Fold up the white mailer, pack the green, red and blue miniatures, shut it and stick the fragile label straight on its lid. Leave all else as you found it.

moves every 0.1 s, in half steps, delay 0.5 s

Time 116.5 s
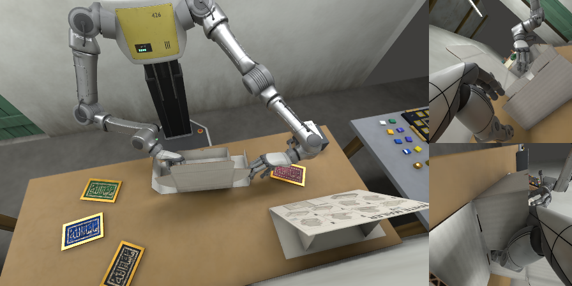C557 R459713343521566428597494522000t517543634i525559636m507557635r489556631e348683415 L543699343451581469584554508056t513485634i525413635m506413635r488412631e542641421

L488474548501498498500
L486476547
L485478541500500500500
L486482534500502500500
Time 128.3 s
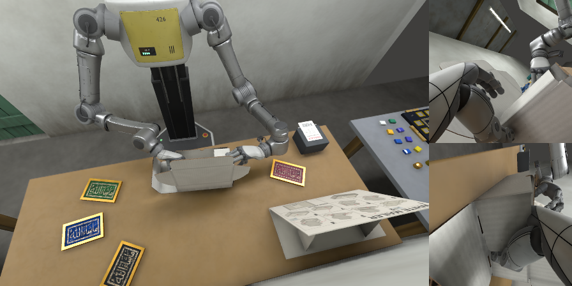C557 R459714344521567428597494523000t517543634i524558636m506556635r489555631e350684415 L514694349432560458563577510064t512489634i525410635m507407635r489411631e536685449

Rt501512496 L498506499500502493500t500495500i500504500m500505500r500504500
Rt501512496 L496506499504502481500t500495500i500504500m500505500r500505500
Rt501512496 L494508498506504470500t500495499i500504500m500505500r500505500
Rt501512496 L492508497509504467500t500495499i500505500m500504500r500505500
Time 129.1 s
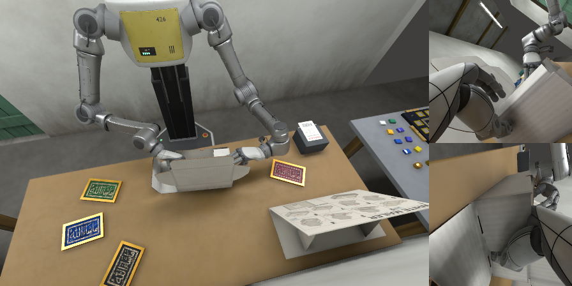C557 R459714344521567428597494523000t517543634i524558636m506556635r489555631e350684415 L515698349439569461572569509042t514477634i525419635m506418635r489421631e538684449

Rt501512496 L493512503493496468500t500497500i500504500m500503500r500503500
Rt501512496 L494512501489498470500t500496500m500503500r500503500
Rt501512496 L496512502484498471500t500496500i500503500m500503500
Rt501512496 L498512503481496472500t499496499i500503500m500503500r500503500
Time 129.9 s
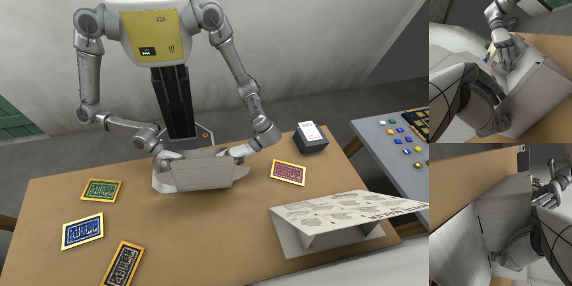C557 R459714344521567428597494523000t517543634i524558636m506556635r489555631e350684415 L514702348479587456596528509027t515470634i525427635m506426635r489429631e542683452

R494518508496502499500t500499500i500501500m500501500r500501500 L507518500473504493500t499493498i500505499m500503499
R488500531503510500500 L508520499472504498500t499493498r500501500
R490484542509512501500t500500499i500502500m500502500r500502500 L510520500471502499500t498493499i499506499
R503472527516508502500t500500499r500502500 L509518501471502496500t498494499i499508499m500502500r500501500
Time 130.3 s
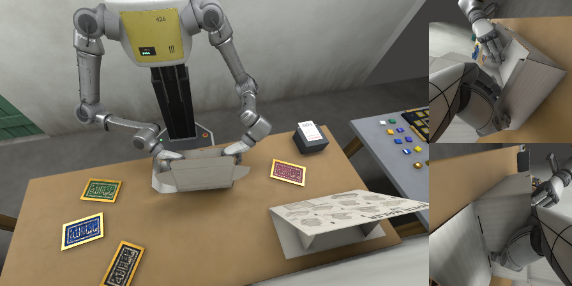C557 R459714344521567428597494523000t517543634i524559636m506556635r489555631e350684415 L515704349497582442599509509021t516467633i525430635m506429635r489432631e540685459

R516470509522502503500t499497500i500504500m500504500r500504500 L507516505475504497500t498491498r500501500
R519480501525500503500t499492500i500508499m500509500r500509500 L506514502487502498500t498489497i500508499m500503500r500502500
R512484496526500501500t498489500i500510499m500512500r500509500 Lt498488496i500509498m500503499r500502500
R495480497528500502500t498488500i501511499m500512500r500510500 Lt498487496i500509497m500504499r500502500
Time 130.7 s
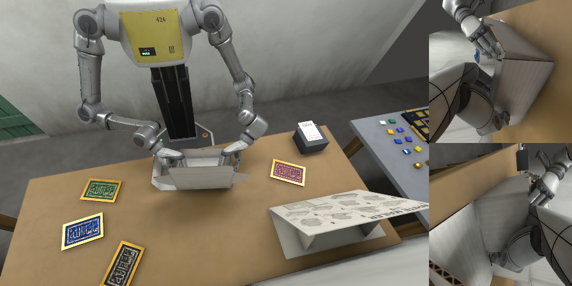C557 R458713348517570430598494518002t517541634i524560636m507558635r489556631e350685418 L516706348499568427600507505016t516463632i525431634m506432634r489434631e538688467

R481468496528500502500t498488500i501511500m500512500r500511501 Lt498486495i499510497m500504499r500502500
R479454495528500502500t498488500i501511500m500511500r500512501 Lt498486495m500504499
R483456496523498502500t498489500i500511500m500511500r500512501 L500510500t498485494i499510497r500502500
R491474499513498502500t499493500r500511500 L500520500t498483494i499510497m500505498r500504498e488506496
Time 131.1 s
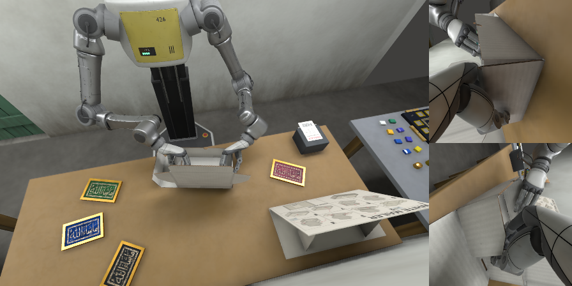C557 R461709351514581443599493515012t516536634i524565636m507564635r489563631e352683413 L517707348499557418600506502011t517462632i524434635m506434634r489435631e536690473

R497492500 L499528502t498482494i499510497
L499536502t497482493r500505498
L499538502t498480492m500504499r500503499
L499534502t501483494i499507498m500503500r500502500
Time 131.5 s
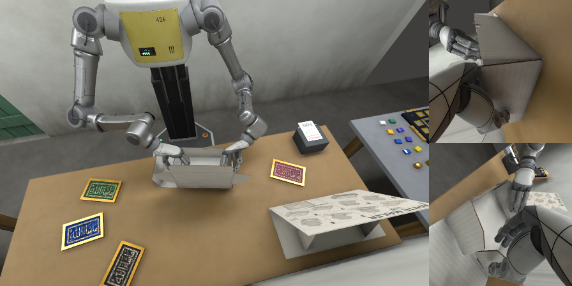C557 R457701350513591460599492513041t514522634i525579635m507579635r489576631e350675403 L517707348499557418600505502009t517461632i525435634m506436634r489437632e536690473

L499534502t501488496i499504499m500501500r500501500
Lt500492498i500501500m500499501
Lt500495499i500499500m500498501
Lt500497500i501498501m500498501
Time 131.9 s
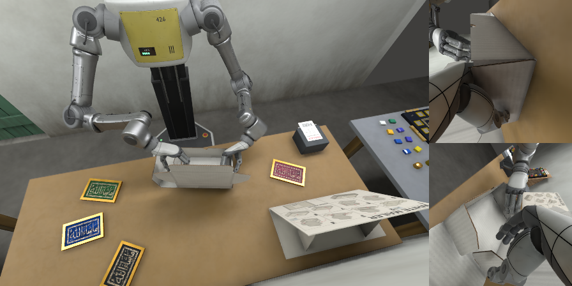C557 R457699351513592464599492514051t513517634i525585635m507584635r489585631e349672399 L517709348499556417600505503005t517460632i524440633m506438633r489438631e535690473

Lt500499500i500498501m500498501r500501500
L501524498t499500500i500498501r501500500
Li500498501r501500500
R504502498 Lt500501500m500499500r500501500
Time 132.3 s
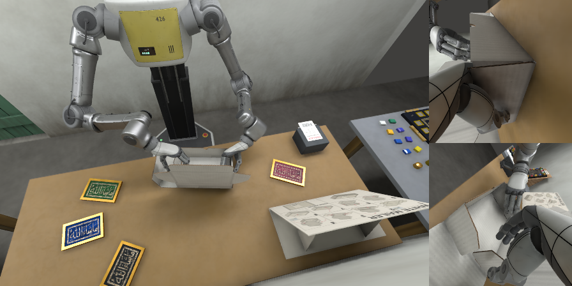C557 R456699351513592464599492514051t513517634i525585635m507584635r489585631e350672399 L517711348500560420600504503006t517462633i524440634m507438634r489438631e535690472

R505504496 Lt500499500m500501500r499500500
Lt500499500
Lt500499500m500501500r500501500
Lr500501500
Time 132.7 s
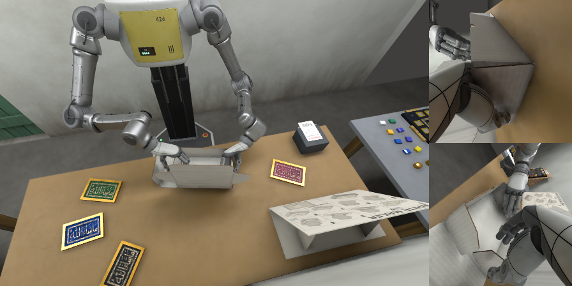C557 R456699351513592464599492514051t513517634i525585635m507584635r489585631e350672399 L517711348500562421600504504010t516463634i524437635m507436635r489437631e535690472

R501500498
Lt500501500
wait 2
Li500499500m500498500r500497500
Li500498500
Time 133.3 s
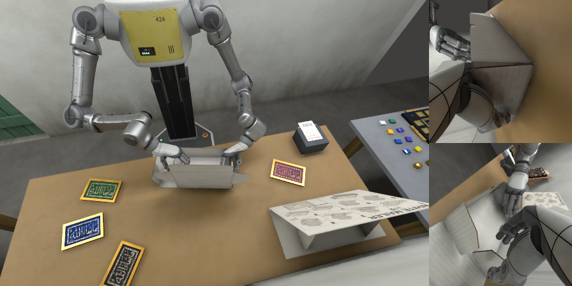C557 R457700350513592464599492514051t513517634i525585635m507584635r489585631e350672399 L517711348500562422600504504011t516464634i524436635m507436635r488437632e536690471

Lr500496499
Lr500499500
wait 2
R501510520500508500500
R498520540500516500500
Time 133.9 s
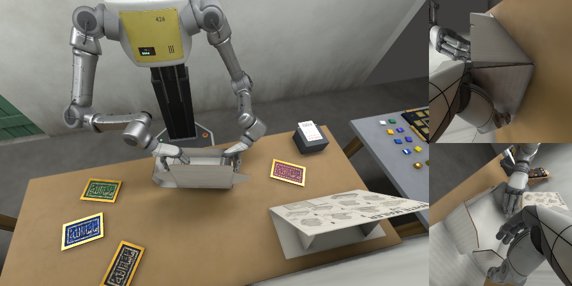C557 R457700350513592464599492514051t513517634i525585635m507584635r489585631e350672399 L517711348500562422600504504014t516464634i524435636m507434635r488434632e536690471

R499524546500516500500e508546557
R506524543500514500500
R522522531
R542518517
R551510507
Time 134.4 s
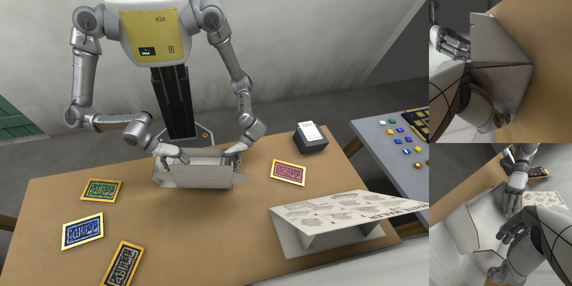C557 R457701351512592464599492511052t513517634i525585635m507584635r489585631e350674401 L517711348500562422600504504014t516464634i524434636m507434635r488434632e536690472

R550504501
R532502500
R512500501
hold
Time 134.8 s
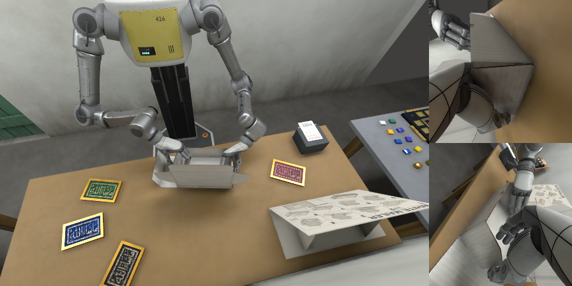C557 R458706360509592463600491501052t513517634i525585635m507584635r489585631e353682411 L517711348500562422600504504014t516464634i524434636m507434635r488434632e535690471

hold
hold
R479492495
R458480490
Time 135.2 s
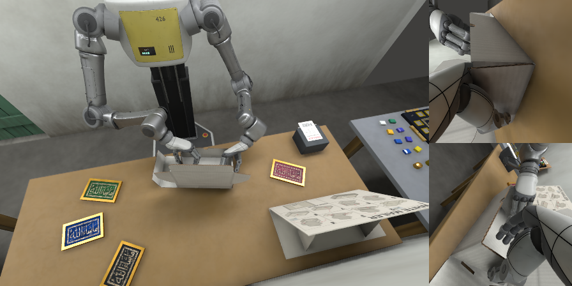C557 R467707361508592463600492502052t513516634i525585635m507584635r489585631e362683410 L517711348500562422600504504014t516464634i524434636m507434635r488434632e535690471

R465468477
R482462467
R495474477
R500492493
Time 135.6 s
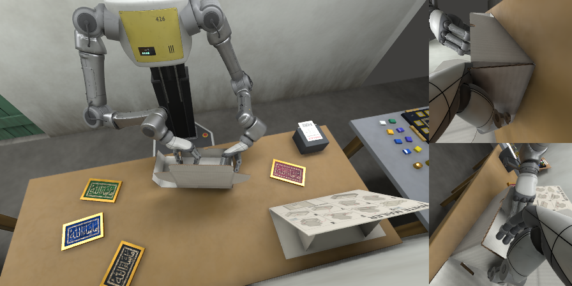C557 R467707361508592463600492502052t513516634i525585635m507584635r489585631e362683410 L517711348500562422600504504014t516464634i524434636m507434635r488434632e535690471

hold
hold
R495472497 L501500498t499504500i500496500m500496500r500496500
R485448494 L501478498t499506500i500495500m500494500r500494500
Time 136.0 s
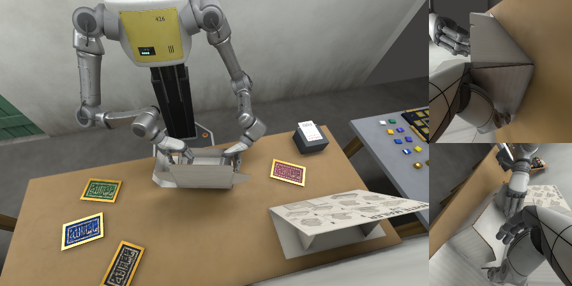C557 R460701357509592462600491502052t513516634i525585635m507584635r489585631e356680406 L517711348500562422600504504014t516464634i524434636m507434635r488434632e535690471

R463450491503502490500 L500452497488502504500i500495499
R439466489503502478500 L497430500496500502500e509494491
R425484488506500470500 L489426502512498501500t500501500e516488467
R423496487507500466500 L480438501526498501500e521482446
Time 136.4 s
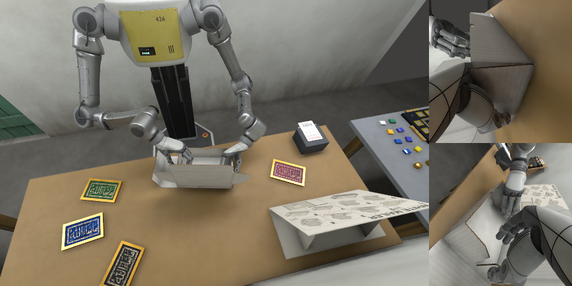C557 R460699356508592463600492502052t513516634i525585635m507584635r489585631e355679405 L517711348500562422600504504014t516464634i524434636m507434635r488434632e535690472

R427502482508502464500 L466458496535496503500t500499500i500501500
R430508482507502466500e427488551 L455474495538496502500t501494499m500501500r500503500
R436522484507502466500 L447488495538496502500t502482496i499507499m500504499r500504500
R448536487508502469500 L443496497538496502500t503472491i499514496m500508497
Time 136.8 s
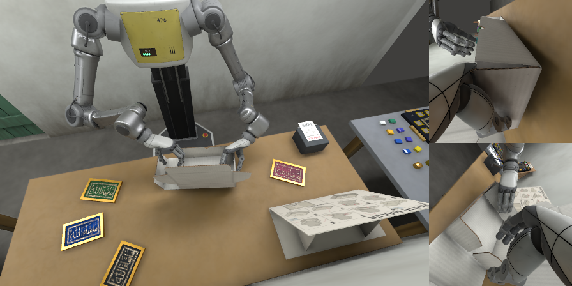C557 R451690353518592464598481501052t513516634i525585635m507584635r489585631e346676405 L517701348499561421600506503028t515471634i525427635m507428635r488428632e537689471

R469550492505502479500 L443502497539496501500t503472490i498515495m499509496
R490556497503502490500 L446506496538496502500t502474490i498517494m499510496r500507498
R500538500 L453520496538496502500t500484493i499511496m499508497r500509497e472490439
L463532496538496502500t499488496i499512497m500508498r500505498e471490445
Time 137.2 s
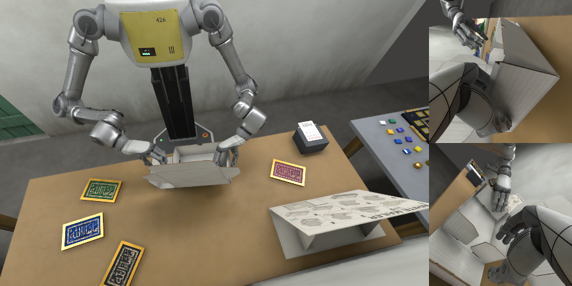C557 R437691350541586469590456498052t513516634i525585635m507584635r489585631e328674416 L509693348500580439600505507028t515471634i525426635m507428635r488429632e540685459

L476542495538496502500t499485494i499513496m500508498r500502500e476488451
L490550497538496502500t499483493i499513496
Rt500501500 L497558498530498502500t499479491i499515494m500508497
L498562499520498502500t499479491i499514495m500507498r500503499
